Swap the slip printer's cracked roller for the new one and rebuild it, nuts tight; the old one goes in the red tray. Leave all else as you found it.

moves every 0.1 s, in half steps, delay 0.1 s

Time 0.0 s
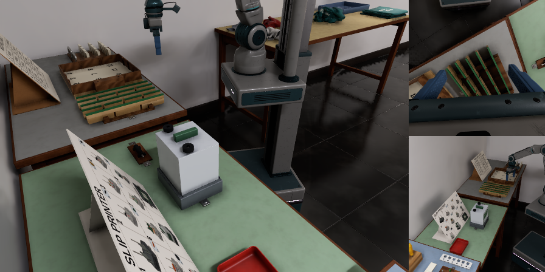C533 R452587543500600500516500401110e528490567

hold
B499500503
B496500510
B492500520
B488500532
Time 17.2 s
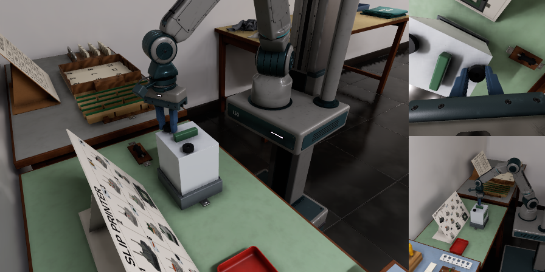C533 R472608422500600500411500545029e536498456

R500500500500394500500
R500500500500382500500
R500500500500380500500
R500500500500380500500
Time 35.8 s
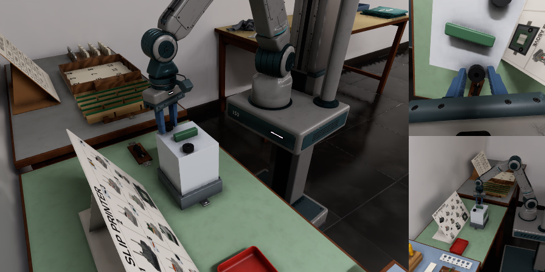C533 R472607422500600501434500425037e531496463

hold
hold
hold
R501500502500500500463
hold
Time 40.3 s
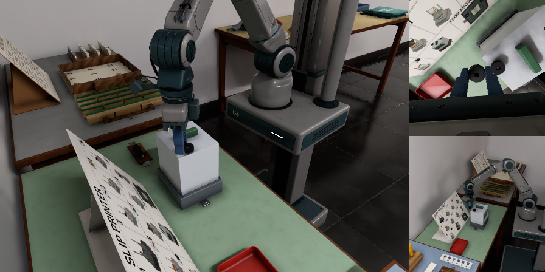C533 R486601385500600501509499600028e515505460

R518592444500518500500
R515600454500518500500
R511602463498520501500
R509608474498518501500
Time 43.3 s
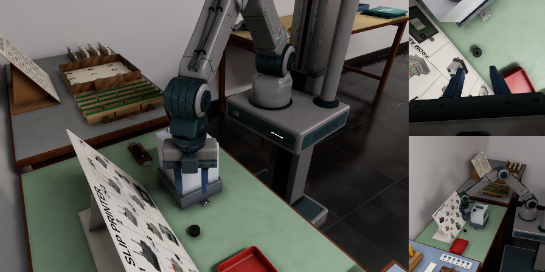C533 R491614370499600499600500491044e523513439

R497388514499612498500
R498390518500612500500
R498392523500614500500
R497398528502614499500
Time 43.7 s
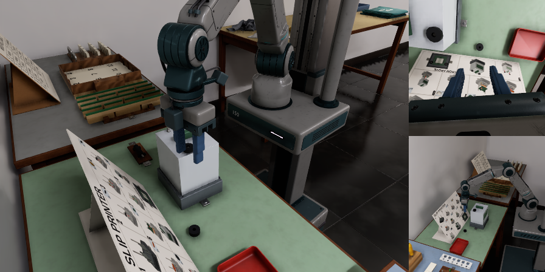C533 R491591373500600500564500423044e532505445

R497404538499614498500
R494420555499612498500
R492438570500612500500
R493474575502612499500
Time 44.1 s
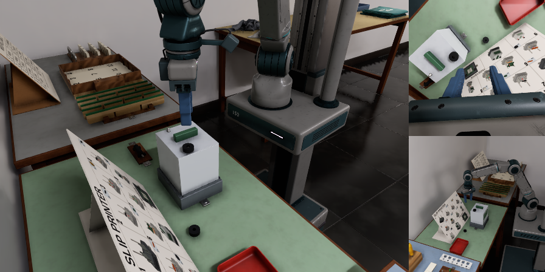C533 R490573382500600499490499401044e539499452

R494510567502614499500
R494544552500614500500
R495564539500612500500
R496582527499612498500
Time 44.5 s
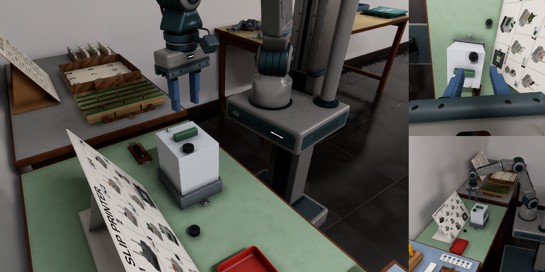C533 R488576394500600500422500437044e544495459

R498592518500610500500
R498594511500602500500
R499584506500586500500
R499552503500552500500
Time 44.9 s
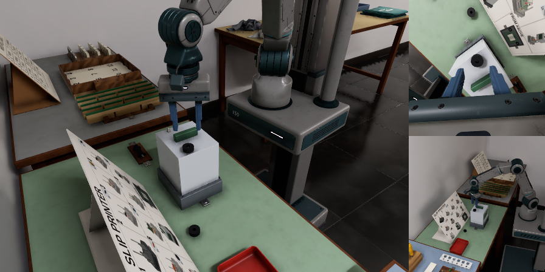C533 R488594398500600500400500506044e544496454

R500520500500520500500
hold
hold
hold
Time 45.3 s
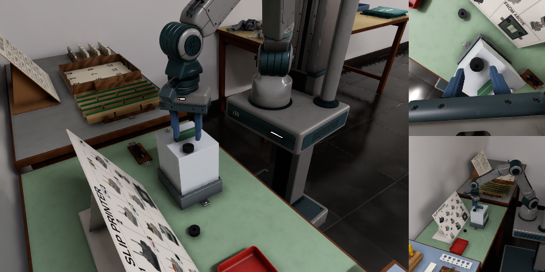C533 R488599398500600500402500522044e544498451

R500518500
R500536500
R500548500
R500544500
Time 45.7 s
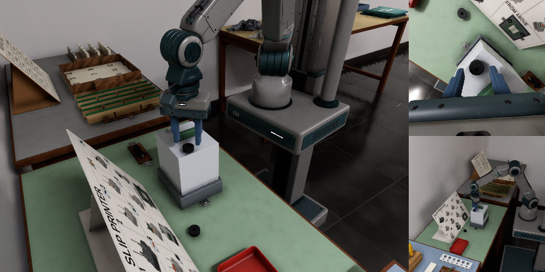C533 R488604398500600500402500522044e544499450

R501528502
hold
R500500500
hold
R500500500500500500460
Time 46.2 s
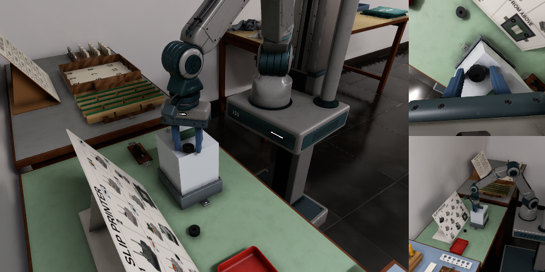C533 R488608398500600500402500521044e542501447

R500500500500500500460
R500500500500500500468
hold
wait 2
R500500500500454500500
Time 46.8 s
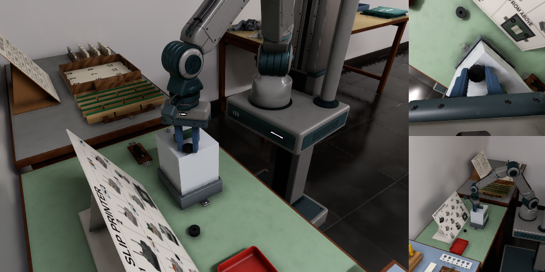C533 R488608398500600500402500521028e542501447

R500500500500408500500
R500498500500382500500
R500498500501380502500
R500500500501380502500
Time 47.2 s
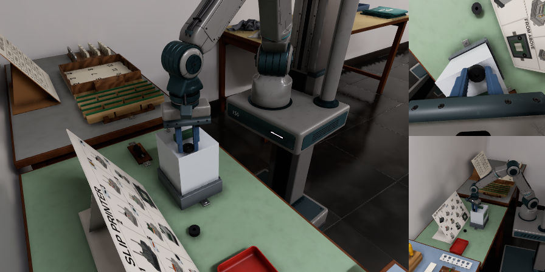C533 R488608398500600500404500471028e540500449

R500500500500380500500
R500500500500380500500
R500500500500380500500
R500500500500380500500
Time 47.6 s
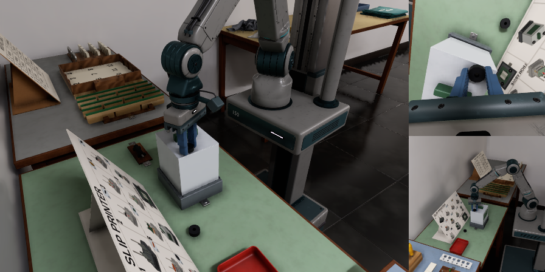C533 R488608398500600500457500410028e535499453

R500500500500380500500
R500500500501380502500
R500500500501380502500
R500500500500380500500
